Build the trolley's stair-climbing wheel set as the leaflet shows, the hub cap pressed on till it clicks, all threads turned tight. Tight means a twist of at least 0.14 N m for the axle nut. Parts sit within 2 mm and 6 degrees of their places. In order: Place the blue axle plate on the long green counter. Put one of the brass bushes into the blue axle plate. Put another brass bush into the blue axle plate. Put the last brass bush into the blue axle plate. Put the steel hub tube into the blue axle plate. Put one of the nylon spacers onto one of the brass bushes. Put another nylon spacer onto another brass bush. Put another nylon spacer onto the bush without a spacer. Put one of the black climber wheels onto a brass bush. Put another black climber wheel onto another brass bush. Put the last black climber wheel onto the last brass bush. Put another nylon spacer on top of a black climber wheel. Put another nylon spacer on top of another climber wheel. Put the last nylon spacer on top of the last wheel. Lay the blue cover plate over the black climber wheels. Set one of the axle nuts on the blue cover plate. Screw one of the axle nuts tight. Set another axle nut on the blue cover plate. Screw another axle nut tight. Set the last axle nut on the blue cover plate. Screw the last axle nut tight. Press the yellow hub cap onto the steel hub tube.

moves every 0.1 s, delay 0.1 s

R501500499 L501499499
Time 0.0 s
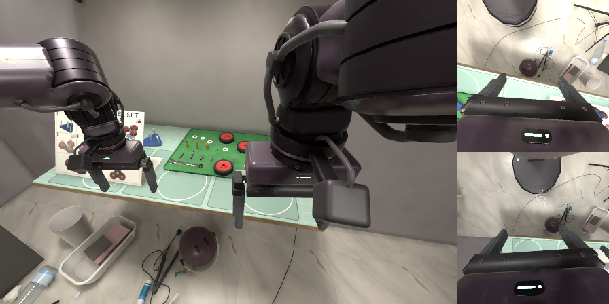C537 R517563287500600500400500502110e585491243 L438587326500600500400500502110e397507263 E501536

R501498499 L501497499
R500493499e499493501 L500493499e501493502
R500486498e499485502 L500486499e500486502
R501480498e499480501 L501480498e501480502
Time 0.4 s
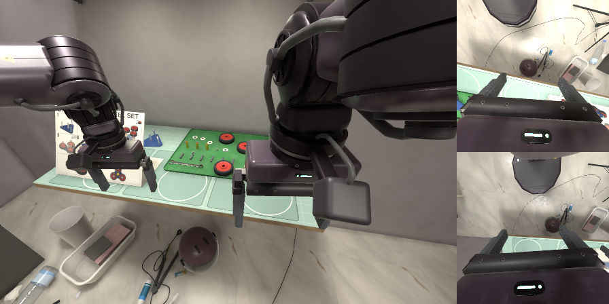C537 R517563287500600500400500502110e585492243 L438587326500600500400500502110e397508263 E501536

R501476498e498479499 L501475498e502478501
R501474499e498479499 L501474499e503478501
R501476499e498479499 L501476499e502478501
R501479499e498479500 L500479499e502479501
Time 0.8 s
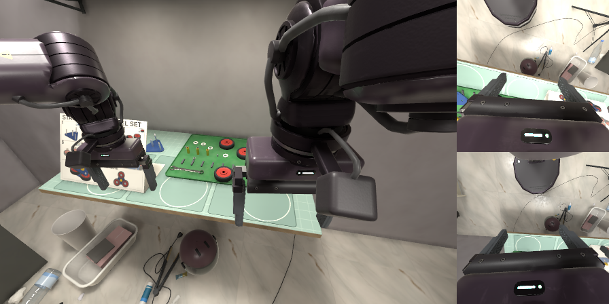C537 R517561287500600500400500502110e585492242 L438585326500600500400500502110e397508263 E501536

R500480499e499480501 L500479499e501480502
R500480499e499480502 L501479499e501481502
R501480499e499480502 L501480499e501481502
R501481499e500480502 L501481499e501480502
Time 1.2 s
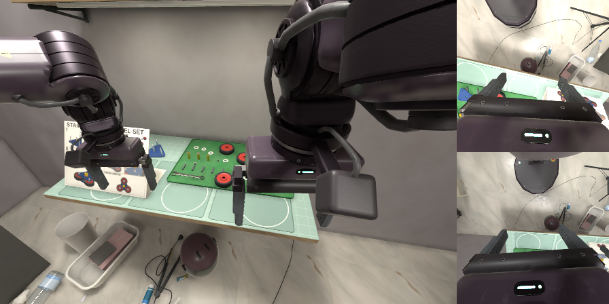C537 R517561287500600500400500502110e585492242 L438585326500600500400500502110e398507262 E501536

R501480499e499480501 L501480499e501480502
R501480499e499480502 L500480498e501480502
R501480498e499480502 L500480498e501480502
R500482498e500481503 L501482499e501481502
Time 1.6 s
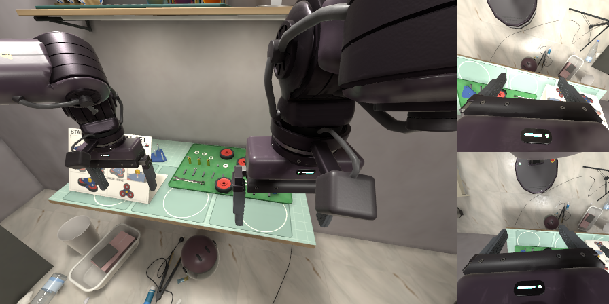C537 R517562287500600500400500502110e585492242 L438586326500600500400500502110e398508262 E501536

R500487499e501483505 L501487499e500484504
R501494499e501490504 L501493499e500491503
L501498499
hold
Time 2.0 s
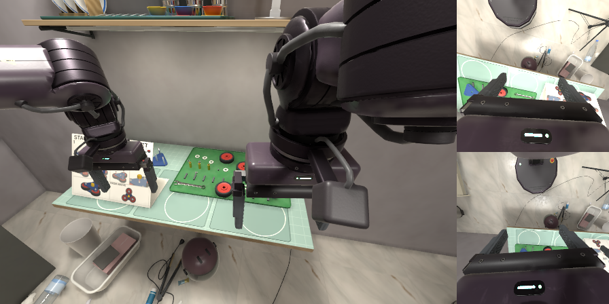C537 R517564287500600500400500502110e586492243 L438587326500600500400500502110e397507263 E501536

hold
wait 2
L500498499
L498498499501499500500
L495497499501498500500
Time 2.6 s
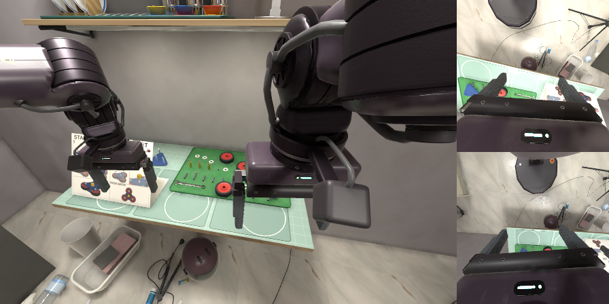C537 R517563287500600500400500502110e586491243 L438587326500600500400500502110e397507263 E501536

L492496499502497499500
L490495500502496499500e495500492
L487494499503495499500e494500490
L484493499503494498500e491502487
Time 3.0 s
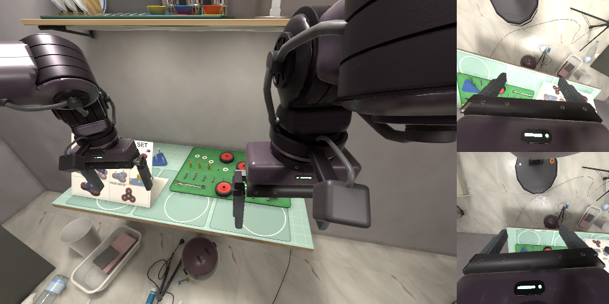C537 R517563287500600500400500502110e586491243 L434586326501600502400501497110e395508260 E501536

L482494498503493497500e489503485
L481494498504492497500e488505483
L480494497504491496500e487507482
L479495496504491495500e486509481
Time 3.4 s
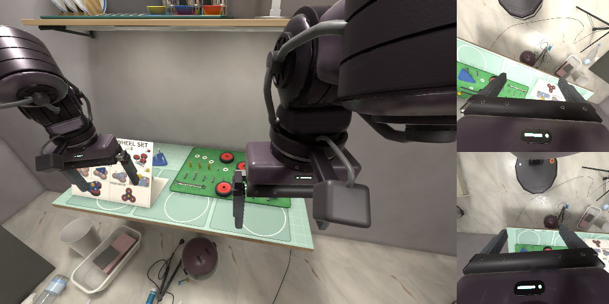C537 R517563287500600500400500502110e586492243 L426583326505600508401506487110e389509253 E501536

L479496496505491495500e485511480
L481498495505491494500e484514479
L484499495504491493500e484517480
L486502495504491492500e484520481
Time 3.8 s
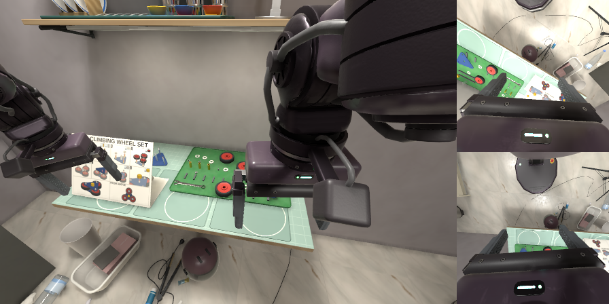C537 R517563287500600500400500502110e586491243 L417582325512598516405516474110e382515243 E501536

L489504495504492491500e484523482
L494506496504493490500e485526484
L500508497504493489500e486529487
L506509499503495488500e486532490
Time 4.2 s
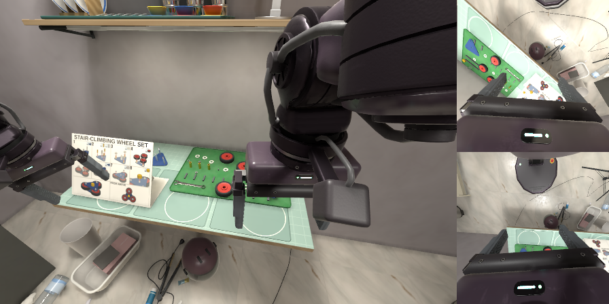C537 R518563287500600500400500502110e586492243 L411584324524594524412532464110e375526234 E501536

L512509500503497488500e488534495
L519509502503498488500e490535499
L526508504503500487500e492535504
L531508505503502488500e494536510
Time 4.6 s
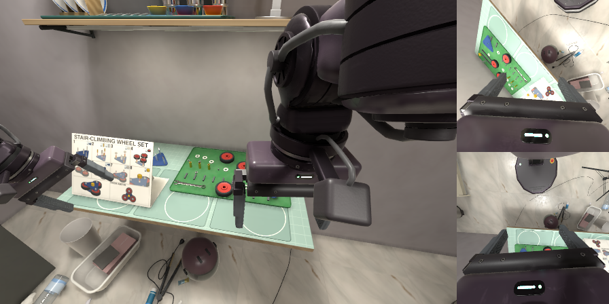C537 R518563287500600500400500502110e586492243 L416589324540587530422549461110e369541232 E501536

L536508505502503489500e496534515
L539508505501504490500e499531519
L538510504500504492500e500528522
Re499498503 L535513502498504495500e503522524
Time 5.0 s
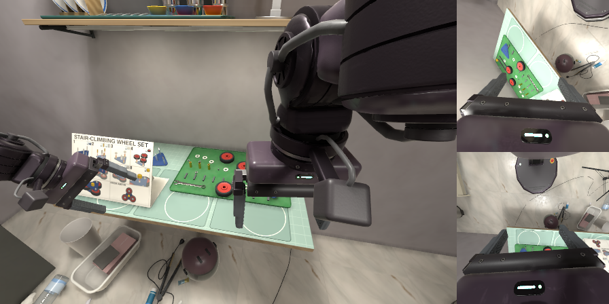C537 R518563287500600500400500502110e586492243 L431593327556577531431563466110e368556237 E501536

L530517501496504498500e504515523
L525521500496504500500e504510523
L519524498495503502500e504505520
L514525496494502503500e504502519
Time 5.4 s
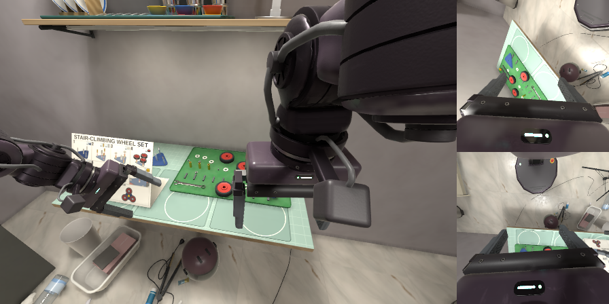C537 R518563287500600500400500502110e586492243 L445600328561576523431565467110e369563247 E501536

L512525496494502505500e505500519
L510526495495502506500e505499519
L507525495495502507500e505498517
L505524494495502507500e506496515
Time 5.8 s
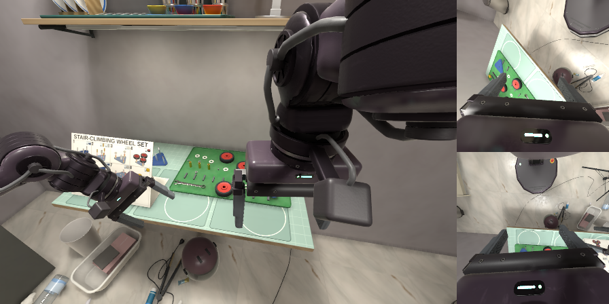C537 R517563287500600500400500502110e586491243 L450612327556582514426557464110e371563255 E501536

L502523494496502508500e505493516
L499522494497501509500e505491514
L496520495497501510500e506491515
L493519494497501510500e506489513
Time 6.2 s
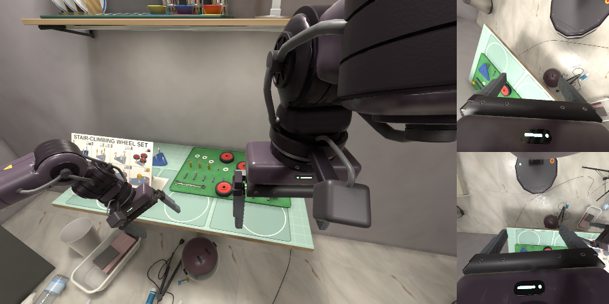C537 R517563287500600500400500502110e586492243 L450623325546589507419545462110e373561261 E501536

L490518495497501510500e505488512
L488515496498501510500e505489511
L486514496498500510500e507489511
L485513496498500510500e506487510
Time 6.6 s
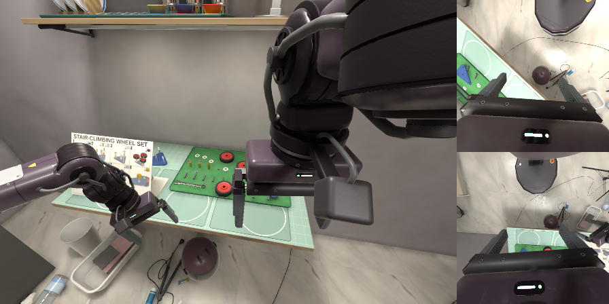C537 R517563287500600500400500502110e586491243 L446631323532595503413530462110e375555266 E501536

L483510497499500509500e505489507
L482508498499500509500e504490506
L483507498499500509500e505488507
L483506498500499508500e505489505
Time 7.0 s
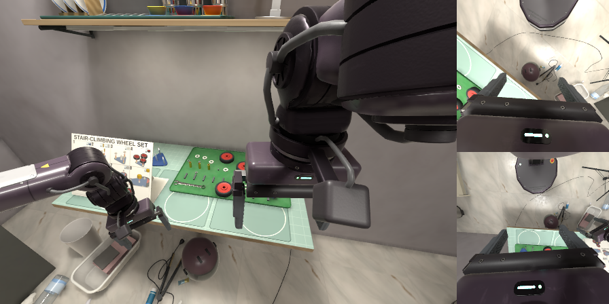C537 R517563287500600500400500502110e586492243 L438637322518598500409517461110e377551269 E501536

L484504498500499507500e504491504
L485503498500499507500e504491504
L486502498500499506500e504493504
L489501498500500505500e503494503
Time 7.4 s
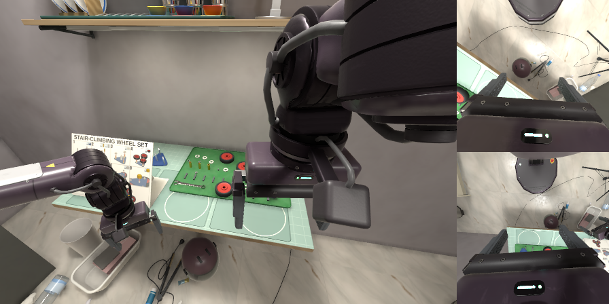C537 R517563287500600500400500502110e586492243 L430639322507600500408506460110e379546270 E501536

L491500499500500504500e503494503
L494500499500499503500e503496503
L496500499e502497502
L499499498500500501500
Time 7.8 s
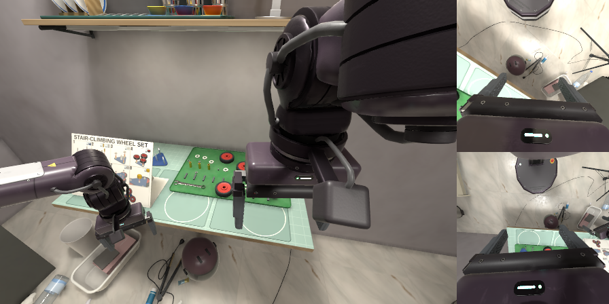C537 R517563287500600500400500502110e586492243 L426640322501600500409501459110e380544270 E501536

hold
L501499499
hold
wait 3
L502498498
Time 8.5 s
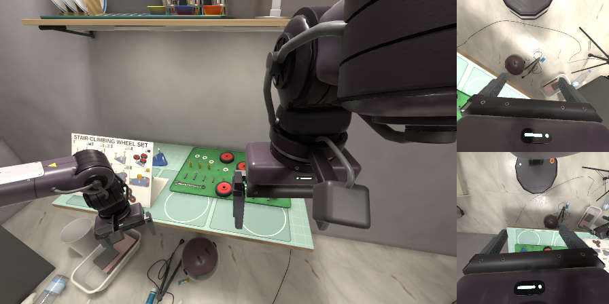C537 R517563287500600500400500502110e586492243 L425640322500600500409500459110e380544270 E501536

hold
hold
hold
B501501498
B506503492
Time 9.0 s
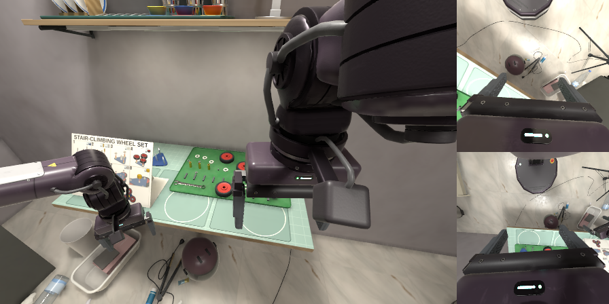C537 R517563287500600500400500502110e586492243 L425640322500600500409500459110e380544270 E501536

B513506483
B520510474
B527513465
B534516458
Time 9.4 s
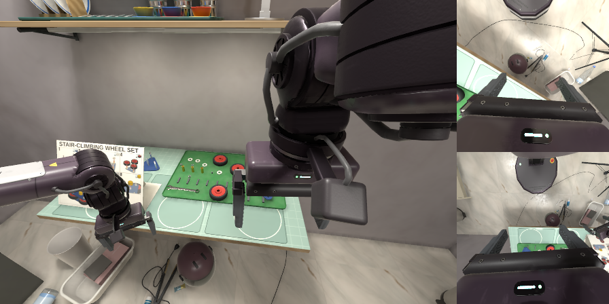C536 R517563288500600500400500502110e585492245 L425640323500600500409500459110e379544269 E501536

B539518451
B543520445
B547521440
B550522436
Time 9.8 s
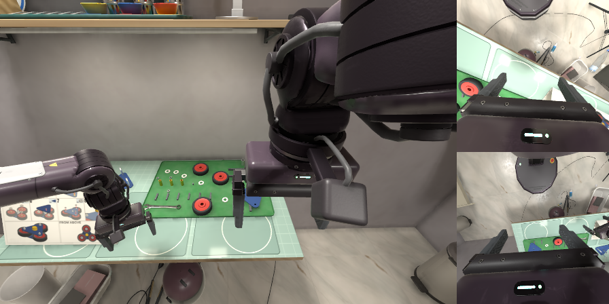C537 R517563288500600500400500502110e586492243 L425640322500600500409500459110e380544266 E501536

B552522434
B552523433
B552523434
B551522435
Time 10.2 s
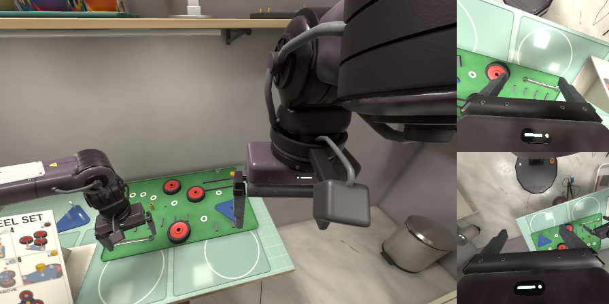C537 R518563287500600500400500502110e587492243 L426640322500600500409500459110e380543264 E501536

B548521439
B544520443
B540518448
B534516455
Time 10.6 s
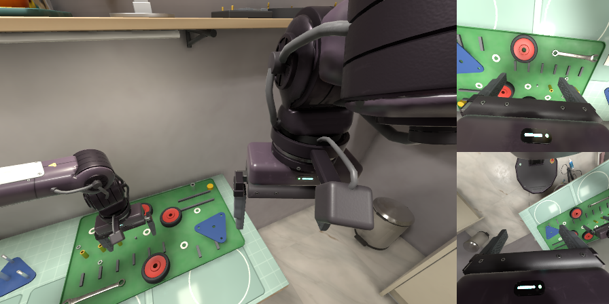C537 R518563287500600500400500502110e587492242 L426640321500600500409500459110e380543265 E501536

B529514463
B522511471
B515507480
B508504489
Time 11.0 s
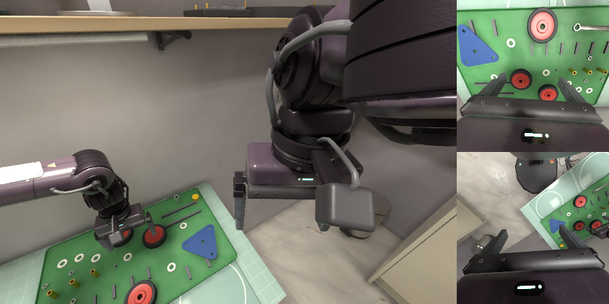C537 R518563287500600500400500502110e587492242 L426640321500600500409500459110e380543267 E501536

hold
hold
hold
hold
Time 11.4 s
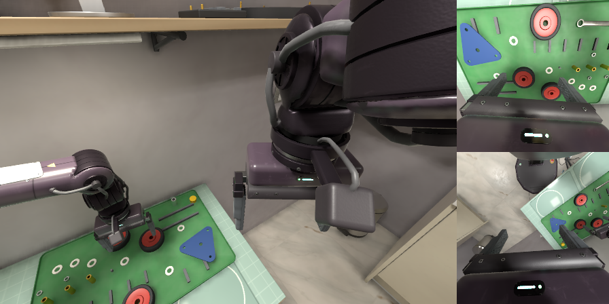C537 R517563287500600500400500502110e586492243 L425640321500600500409500459110e379544270 E501536

hold
hold
hold
hold
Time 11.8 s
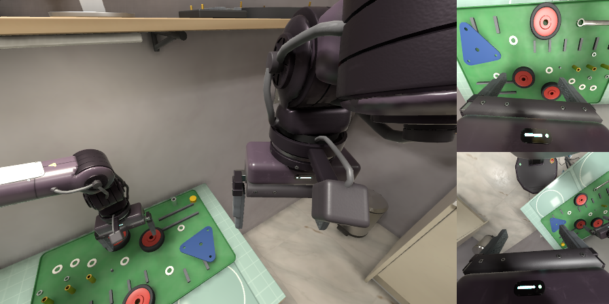C537 R517563287500600500400500502110e586492243 L425640322500600500409500459110e380543270 E501536

hold
hold
hold
R501500500
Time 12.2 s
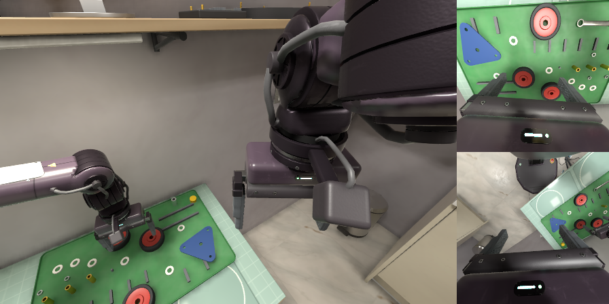C537 R517563287500600500400500502110e586492243 L425640322500600500409500459110e380544270 E501536

hold
hold
E502501
E519512
E548530
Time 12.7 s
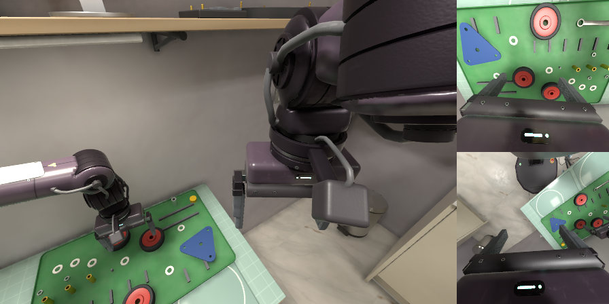C537 R518563287500600500400500502110e586492243 L425640322500600500409500460110e380544271 E501536

E578548
E594559
E590556
E566541
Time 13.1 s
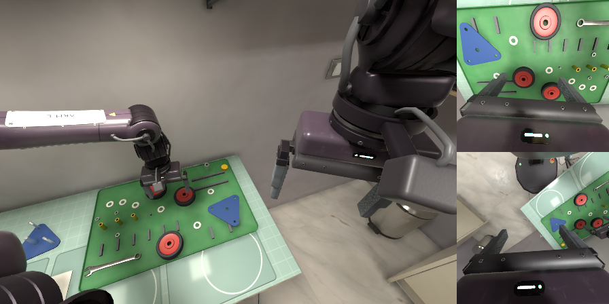C547 R533559281500600500404500530110e587488220 L454636339500600500401500486110e396540303 E517546

hold
hold
hold
hold
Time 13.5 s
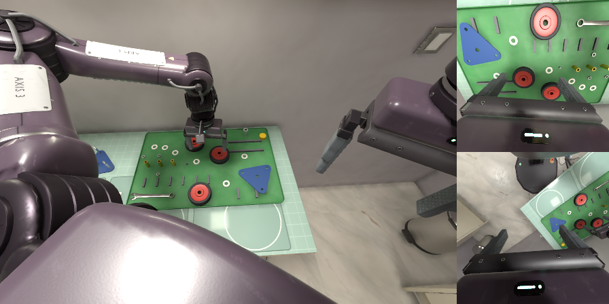C555 R544556274500600500413500550110e583485202 L480633348500600500400500508110e415537325 E530554

hold
hold
R501501498500502500500 L498500499
R507509496500513500500e514508509 L487501499500498500500
R514518495500524500500e523513511 L474502500500496500460
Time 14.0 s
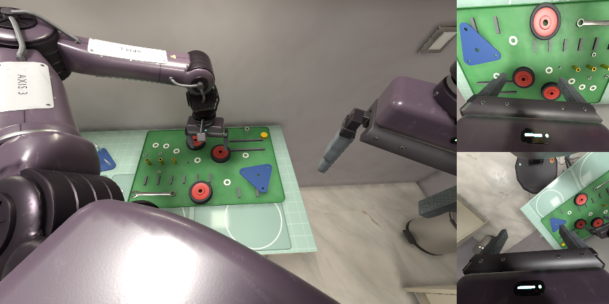C555 R545557273500600500414500552110e583485202 L480633348500600500400500509110e416537325 E530554

R517521495500530500500 L462503501500494500460
R517521494500534500500 L453504500500492500460
R515520494500535500500 L449504500500491500500
R515518494500534500500 L448504500500490501460
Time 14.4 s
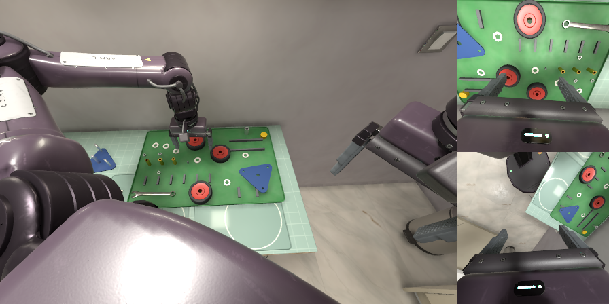C555 R551565272500600500445500583110e592491205 L464635349501600500400501500108e402543317 E530554

R515517495500534500500 L449505501500489501460
R515517495500535499500e511509500 L449505501500489501460
R514517496500534499500e509508500 L449504501500488501469e481515469
R512516495500534500500e510509501 L449504501501488500500e484506472
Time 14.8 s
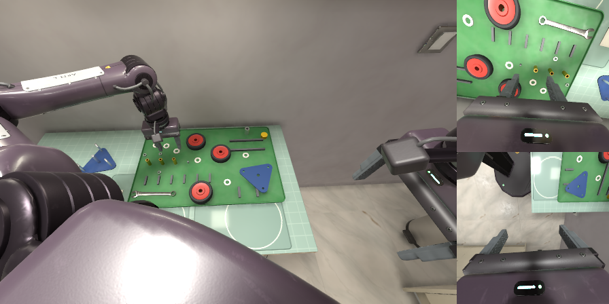C555 R558574270500600500495500600110e599496205 L441637350500600499401500484050e389553302 E530554

R512515495501534500500e511510501 L445505501500487501500e486500473
R512515495501534500500e510510500 L447504502500487501500e490496479
R513515496500535500500 L450504502501487501500e492493484
R513515497500535500500e504506501 L450504501501487501500e494489486
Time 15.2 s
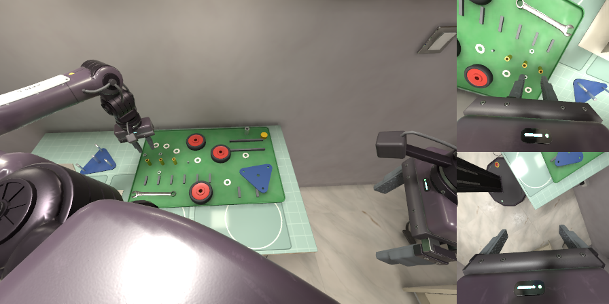C555 R563581269500600500547500588110e605501205 L418640351500600499406500465034e383555290 E530554

R512515496500534500500e508510501 L450504502500488500500e496487490
R511514495500534500500 L449504502500488500500e498489494
R511514496500534500500 L449504501501488500500
R512514496500534499500 L450504501501489500500
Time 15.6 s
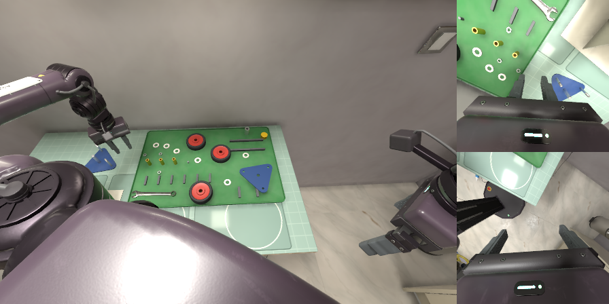C555 R569588268499600500586501552110e609505204 L395642352500600499415500447034e381550284 E530554

R512514495500534499500 L449504501500490501500
R511514496501534500500 L450505501500490501500
R511514496501534500500e505509497 L453507501500491501500
R512514496500535500500 L459509501500493501500
